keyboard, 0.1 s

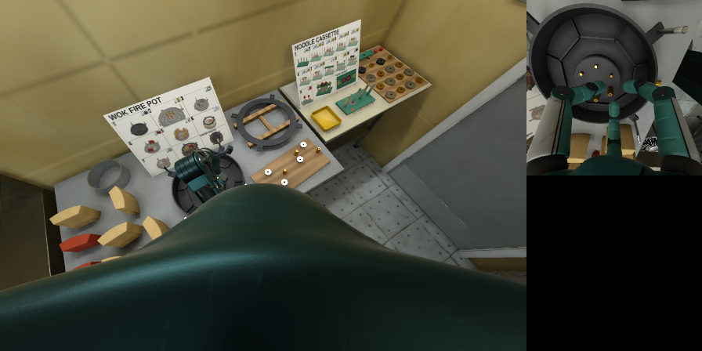R -185 654 283, 1 100 0, 9 0 -100, 32, tips 0 -25 152, 21 12 152, -21 12 152. Base. Camera 802, 0 91 41, 100 0 0

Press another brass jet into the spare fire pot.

> d22 f2 w9 e3
